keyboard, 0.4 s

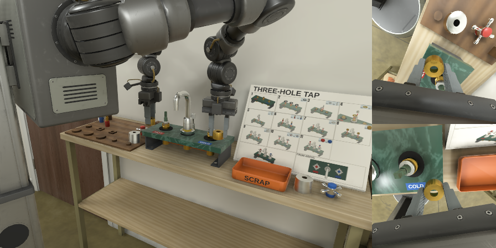R 116 317 866, 0 100 0, 94 0 -35, 37. L -138 318 1012, 0 100 0, 25 0 97, 38. Base. Camera 434, 0 31 95, 100 -1 0

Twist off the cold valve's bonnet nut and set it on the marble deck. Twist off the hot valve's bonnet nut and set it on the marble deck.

R> f23 z14 L> a1 f23 z13
